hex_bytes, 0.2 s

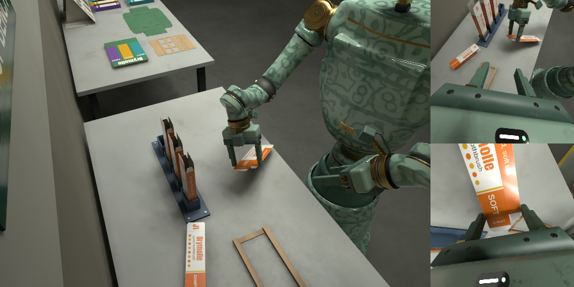R 87 746 704, 19 92 -35, 91 -30 -29, 77. L 247 559 480, -57 66 49, 76 21 61, 55. Base. Camera 847, -1 68 73, 100 2 0

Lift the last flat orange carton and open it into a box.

6B68AA83E78577B6195318008008008008008007F7800800800
